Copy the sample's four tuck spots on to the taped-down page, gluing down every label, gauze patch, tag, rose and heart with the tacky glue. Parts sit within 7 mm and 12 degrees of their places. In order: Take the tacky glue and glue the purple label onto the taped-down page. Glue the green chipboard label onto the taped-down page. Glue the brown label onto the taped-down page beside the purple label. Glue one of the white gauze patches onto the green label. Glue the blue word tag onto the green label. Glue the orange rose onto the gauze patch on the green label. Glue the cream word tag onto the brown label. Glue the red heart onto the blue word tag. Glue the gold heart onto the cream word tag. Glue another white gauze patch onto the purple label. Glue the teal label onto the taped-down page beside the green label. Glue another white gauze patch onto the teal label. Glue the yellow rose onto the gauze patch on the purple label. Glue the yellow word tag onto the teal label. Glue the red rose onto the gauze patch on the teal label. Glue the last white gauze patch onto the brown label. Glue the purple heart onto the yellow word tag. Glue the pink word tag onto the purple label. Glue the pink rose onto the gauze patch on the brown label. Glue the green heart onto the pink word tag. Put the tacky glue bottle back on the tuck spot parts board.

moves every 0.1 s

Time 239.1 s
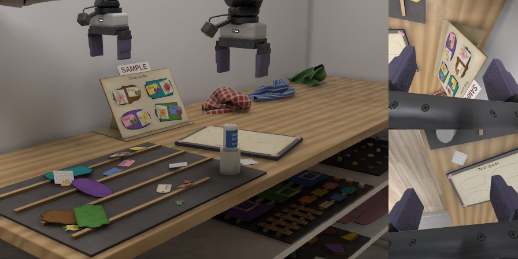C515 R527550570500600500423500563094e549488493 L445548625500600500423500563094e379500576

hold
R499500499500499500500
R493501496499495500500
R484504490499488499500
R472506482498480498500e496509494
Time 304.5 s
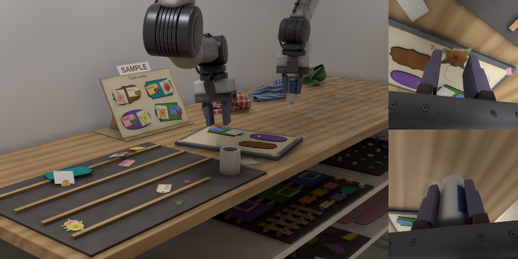C515 R573582673500600500598500478031e604476720 L516587602510599492403512523033e493523528

L517509563500451508500
L517512562501452508500
L516517559502453507500
L515521553502455506500e537495553
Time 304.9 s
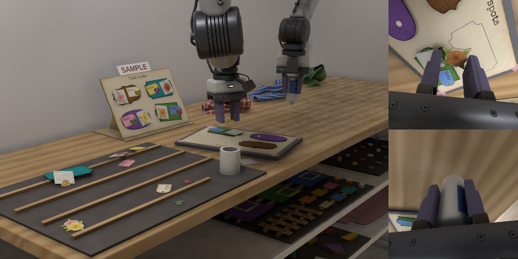C515 R573582673500600500598500478031e604476720 L523592627504600497410502456033e514524550

L510521537502465504500e523494540
L505519520502477503500e507497524
L500516507502489502500e495499511
L499512502e491501505
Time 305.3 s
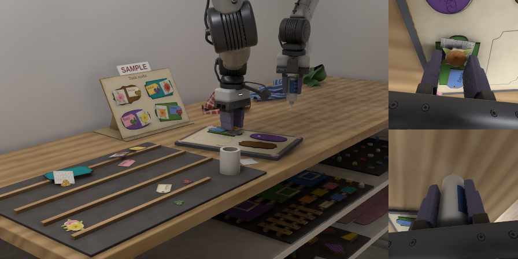C515 R573582673500600500598500478031e604476720 L526600637500600499432499427033e519523562

L499507500e494501502
L500504500e497501501
L500502500
hold
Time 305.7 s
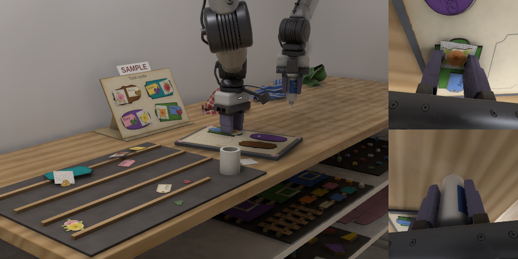C515 R573582673500600500598500478031e604476720 L526602637500600500432500426033e518523563

hold
L500500500
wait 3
L500500500500500500507
hold
hold
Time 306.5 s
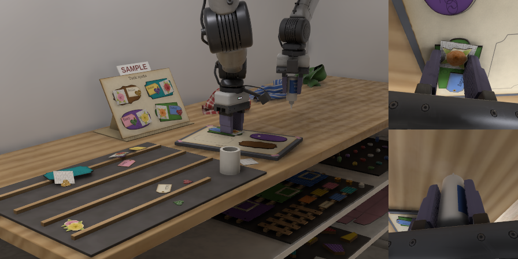C515 R573582673500600500598500478031e604476720 L526602637500600500432500427039e518523562

hold
R498499496 L500498500
R493497488 L500493500
R485496475 L499488496500501500500
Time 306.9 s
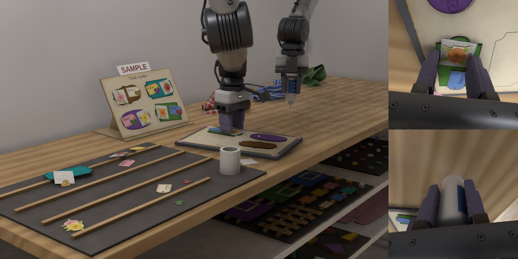C515 R571581670500600500598500478031e604477719 L526600637500600500432500427040e518523562

R475497460 L495485488500504500500
R468498448 L489484473500507500500
R465499443 L480485454500511500500
R467501443e467544473 L476488438500514500500
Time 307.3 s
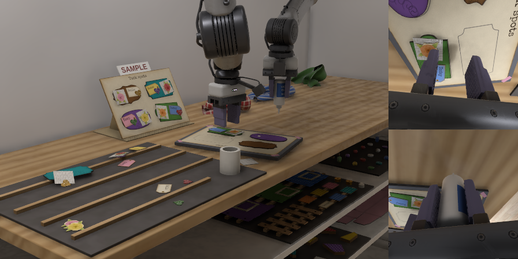C515 R559580649500600500598500478031e595491712 L520593624500600500424500435040e515525549

R467502443e464543468 L472491431500516500500
R466503444 L472494431500516500500
R467503444 L472496431499516500500e462485436
R467505445 L472498430499516500500
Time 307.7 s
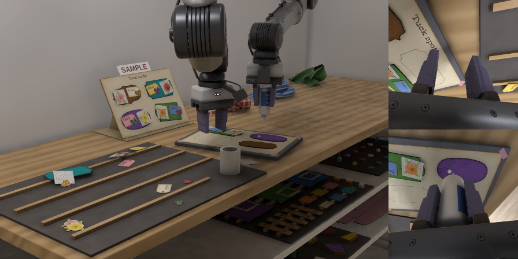C515 R545581626500600500598500478031e581508698 L509591596500600500411500454040e503521522

R467508446 L471499430500517500500
R472510453 L472500431500516500500
R481511467 L473502432500516500500
R489512483 L473504433500516500500
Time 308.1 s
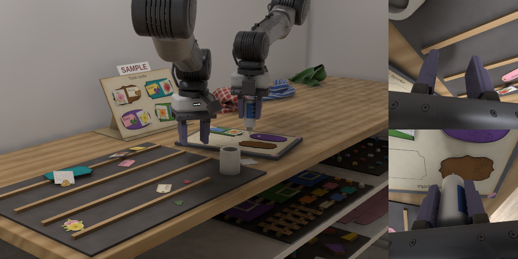C515 R535586610500600500598500478031e570518681 L498591568500600500403500475040e487509499

R496514493 L473505433500516500500
R499513498 L473507432500515500500
L473510434500515500500
R500499502 L477513443500514500500
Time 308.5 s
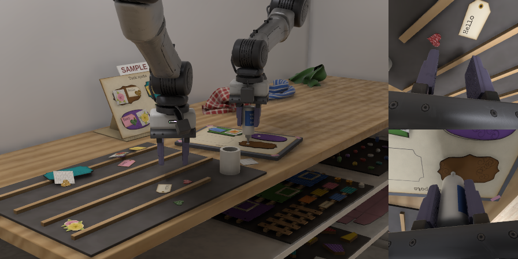C515 R535590608500600500598500478031e569519678 L487594541500600500400500497040e475493484

R499492503 L484515461500510500500
R499489504 L492513479500506500500
L497508493
R500498501
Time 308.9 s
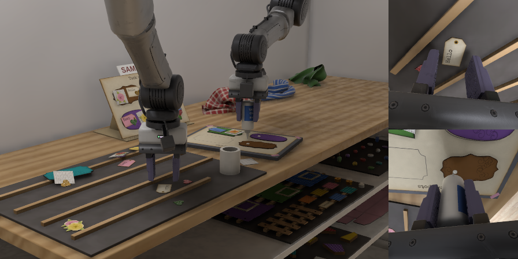C515 R534587609500600500598500478031e569519680 L484599533500600500400500505040e471489482

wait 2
L500500500
R499500501500500500504 L500500500500500500496
R492498514e494495511 L500504500e497502503
R484496531e492489524 L500508500
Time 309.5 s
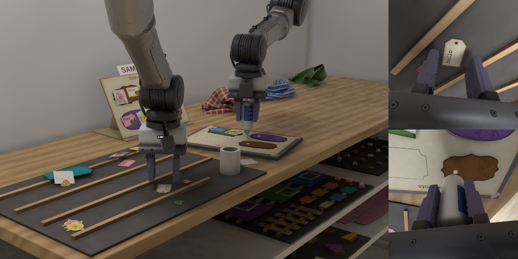C515 R533586611500600500598500478031e569518681 L484599532500600500400500505040e471490482

R477496543 L499511502
R477498544 L500512501
R476499543 L501511499
R477500543 L500508499
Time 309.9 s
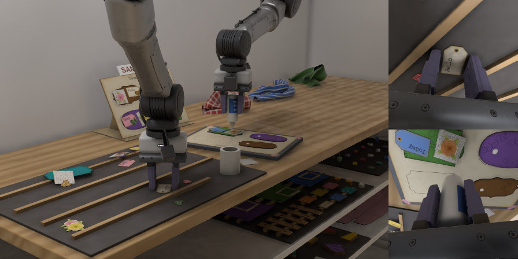C515 R524585628500600500598500478031e566512693 L484604532500600500400500505036e472493484

R483500530 L500504500
R493500513
hold
hold
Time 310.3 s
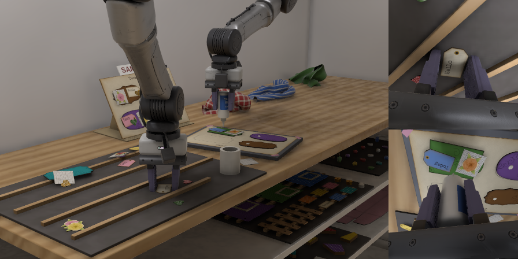C515 R520585636500600500598500478031e565509697 L484604532500600500400500505036e472493484

R491502517500500500507 L500501500500500500497
R483504532
R484508530
R495511512
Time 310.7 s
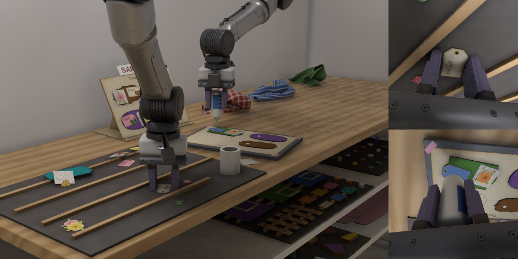C515 R515587645500600500598500478031e563507701 L484604532500600500400500505033e472493484

R500509501 L500501500500500500497
R500502500
R500495500 L500501500500500500497
R501488500
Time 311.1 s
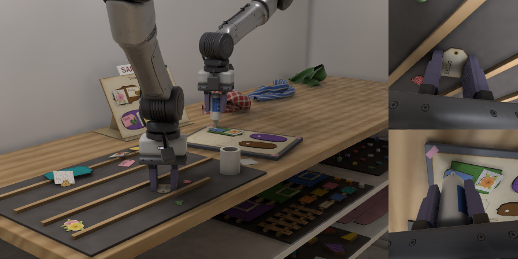C515 R515589645500600500598500478031e563507701 L484604532500600500400500505030e472493484

R502479502
R505471505
R516461514
R529455525e527471532
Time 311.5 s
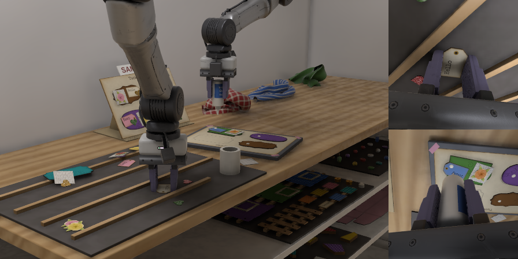C515 R517577647500600500598500478031e567503706 L484604532500600500400500505030e472493484

R541460535e539462536 L500496500
R547469540 L500491500
R552479543 L500484500
R550485542 L500481500
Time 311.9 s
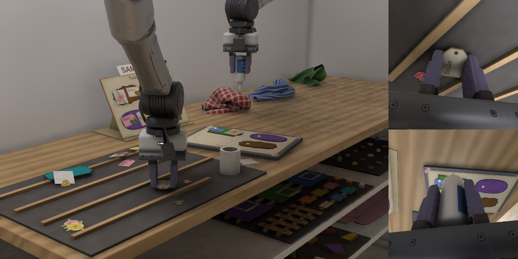C515 R536563663500600500598500478031e585486720 L484601533500600500400500505030e471491483

R533492528 L500486500
R512497511 L500495500
hold
hold
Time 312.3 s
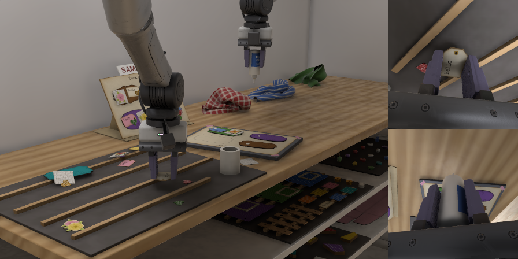C515 R544561670500600500598500478031e594478723 L484597532500600500400500505030e470489482

hold
R500500500
R511500509 L502495503500504500500
R530500526 L506486509500511500500
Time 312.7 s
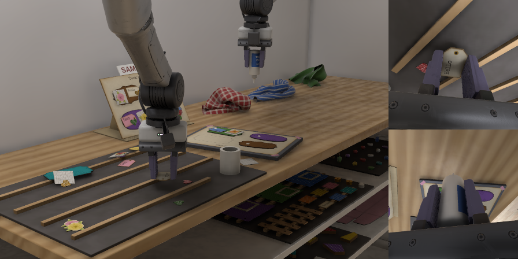C515 R545561671500600500598500478031e595477723 L484597533500600500400500506030e470489482

R540501534 L516479523500522500500
R533503527 L528479541500533500500
R518504514 L536482554500540500500
R507503506 L539487559500543500500
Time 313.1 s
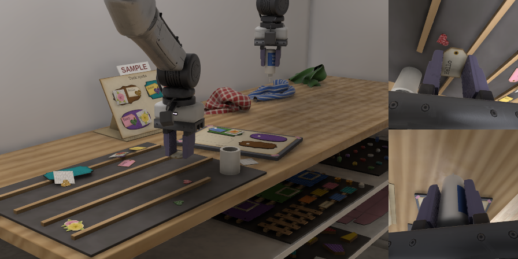C515 R558563681500600500598500478031e606466724 L494589547500600500411500546030e469494486

L540492560500543500500
L540497560500543500500
L540500560500543500500
L540502560500543500500
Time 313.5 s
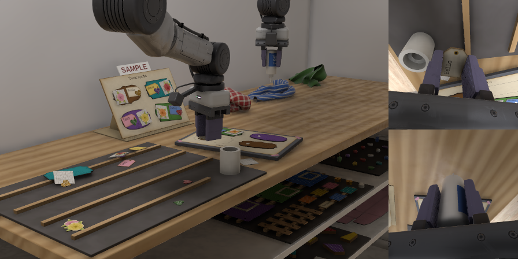C515 R558563682500600500598500478031e606466724 L510587572500600500454500589030e473510506

L540505560500543499500
L540509560500543499500e509527574
L538514557500542500500e510521576
L536520554500541500500
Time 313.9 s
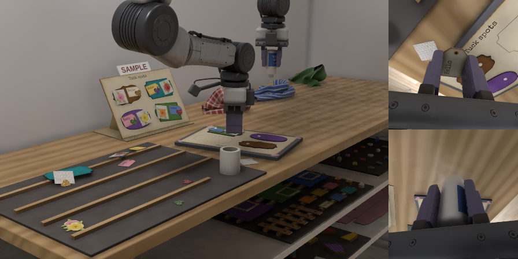C515 R558563682500600500598500478031e606466724 L526590596500600500514500599030e477521535

L529524543500535500500
L517523527500525500500
L507519510500514499500
L502514501500506499500
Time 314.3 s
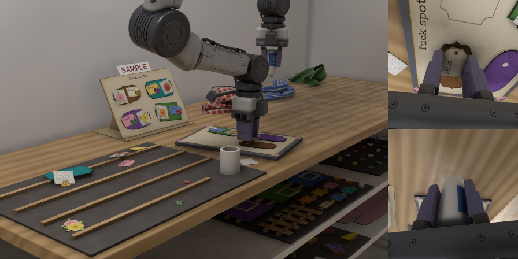C515 R558563682500600500598500478031e606466724 L534600609500600500550500587030e481524554

L500509500
L501505500
L500503500
hold
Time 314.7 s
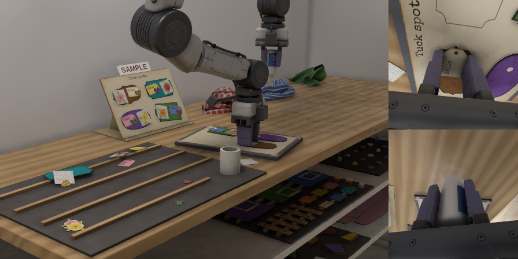C515 R558563682500600500598500478031e606466724 L534602609500600500551500586030e482524554

L500501500
hold
hold
L500501500500500500507
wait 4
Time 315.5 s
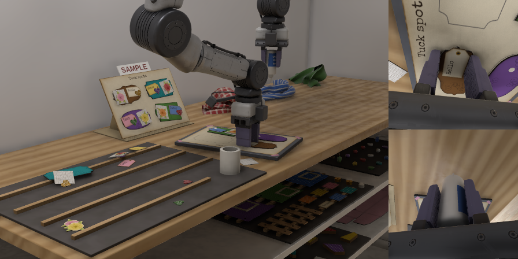C515 R558563682500600500598500478031e606466724 L534602608500600500551500586036e482524554

hold
L501498501
L501492501
L499484499
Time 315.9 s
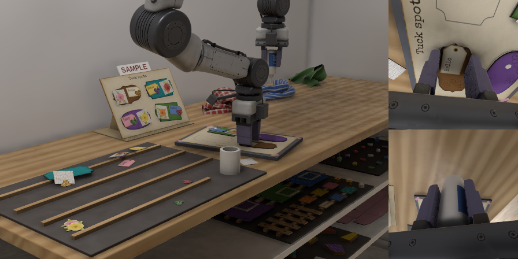C515 R558563682500600500598500478031e606466724 L535600609500600500551500586037e482524554

L497477496500501500500
L491472485500502500500
L483467470500504500500
L474468455499504500500
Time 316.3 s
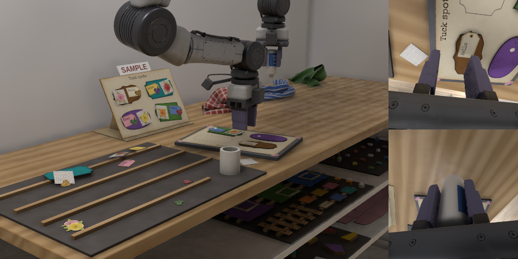C515 R558563682500600500598500478031e606466724 L530588600500600500554500584037e474522548

L469475447499505500500
L467484444500505500500
L467491442500504500500
R500500500 L466497442500504500500
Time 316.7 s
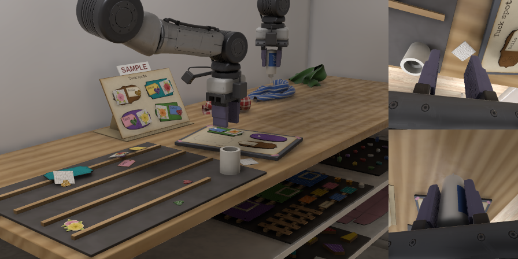C515 R558563682500600500598500478031e606466724 L517582578500600500559500581037e459513528

L466502442500504500500
L466507443500505500500
L468512443499505500500
L469520447499504500500
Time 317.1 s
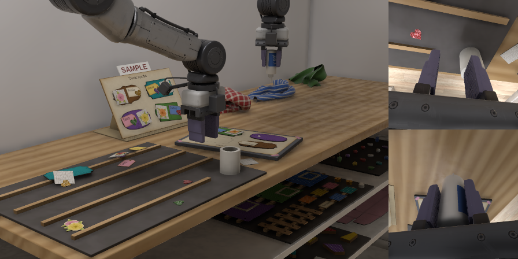C515 R558563682500600500598500478031e606466724 L503585555500600500564500576037e450500510

L472530453500504500500
L480533465500504500500
L489528480
L496519493500501500500
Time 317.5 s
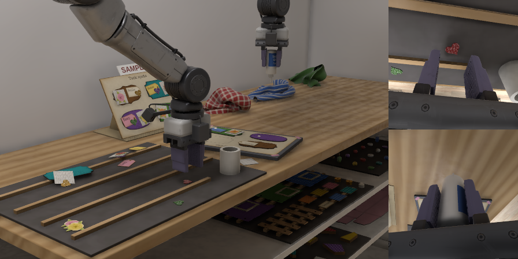C515 R558563682500600500598500478031e606466724 L496597542500600500568500574037e448496504

hold
hold
hold
hold
L500505500500500500494
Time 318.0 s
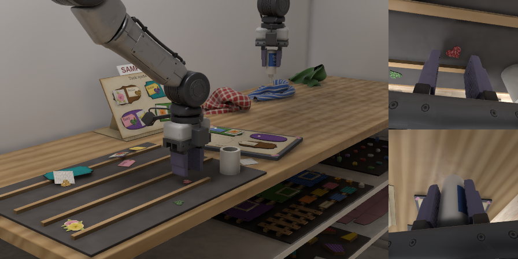C515 R558563682500600500598500478031e606466724 L496598542500600500568500574037e449496505

L500510500500499500500
L500512501
L500512501
L500510500500500500496
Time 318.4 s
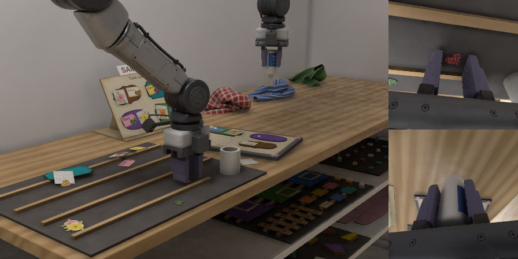C515 R558563682500600500598500478031e606466724 L496603542500600500567500574031e450499507

L500507500
L500503500
hold
hold
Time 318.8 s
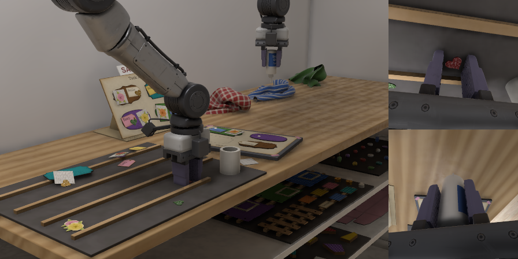C515 R558563682500600500598500478031e606466724 L496604542500600500567500574028e451499507

L500501500500500500497
hold
L500501500500500500497
hold
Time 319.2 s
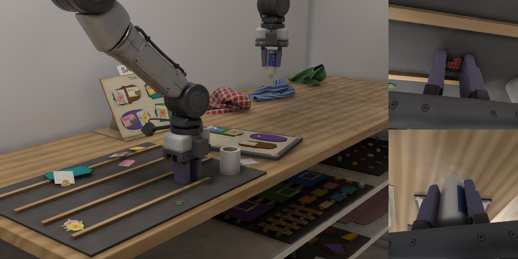C515 R558563682500600500598500478031e606466724 L496604542500600500567500574022e451499507

L500501500500500500497
hold
L500501500500500500497
hold
L500499500
L500494500
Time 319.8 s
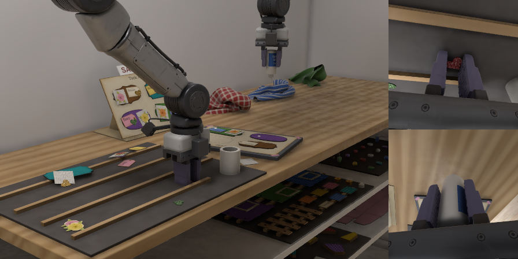C515 R558563682500600500598500478031e606466724 L496604542500600500567500574020e451499507

L500487500
L500481500
L500483500
L500491500
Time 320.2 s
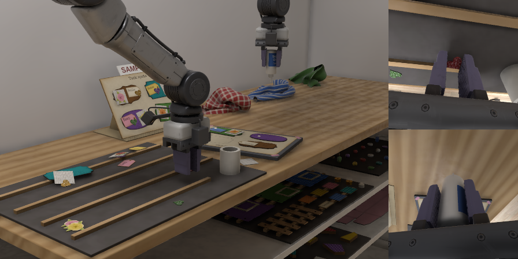C515 R558563682500600500598500478031e606466724 L496598542500600500567500574020e449496505

hold
hold
L502494509500497500500
L504488522500493500500
L508486542500488501500
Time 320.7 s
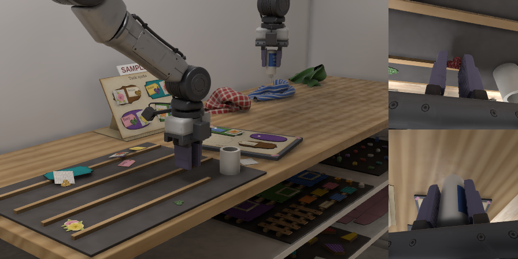C515 R558563682500600500598500478031e606466724 L497595546500600500564500577020e449496505

L511489557500485501500e504521529
L513492566500483500500
L512494568500482500500
L513496567500482501500
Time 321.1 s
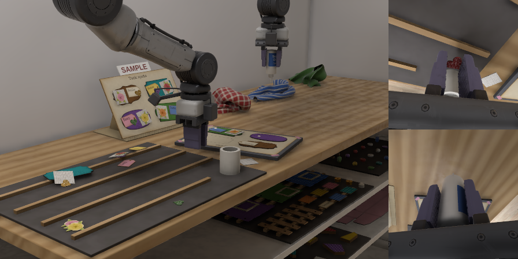C515 R558563682500600500598500478031e606466724 L501591571499600500544500590020e452506518

L513498567500482501500
L513500567500482501500
L512501567500482500500
L513502567500482500500
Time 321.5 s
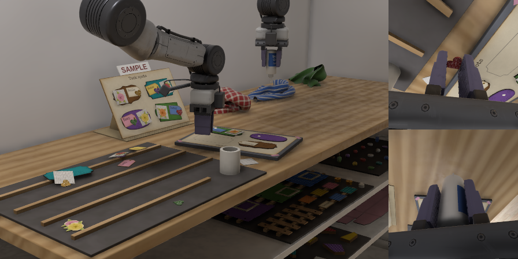C515 R558563682500600500598500478031e606466724 L506591598499600499520501598020e461516537

L512503567500482501500
L513504567501482501500
L513506566501482501500
L512510564501482501500
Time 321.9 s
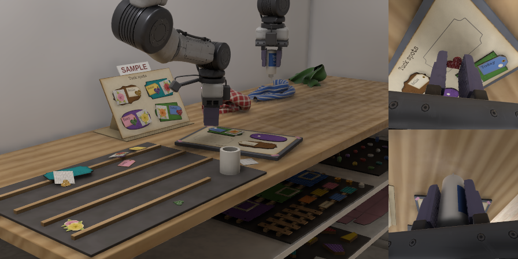C515 R558563682500600500598500478031e606466724 L511593625498600499494501600020e474522558

L511513560500484501500
L508514543500488501500
L505514525501492501500
L501513509501496500500
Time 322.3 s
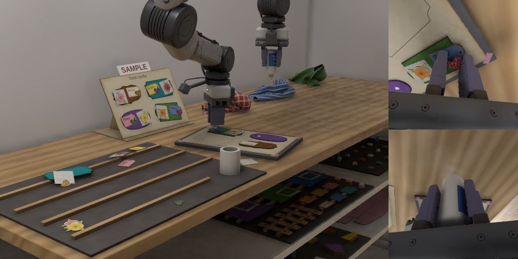C515 R558563682500600500598500478031e606466724 L515599644497600498476501597020e486521576

L500510502
L499506501
L500505500
hold
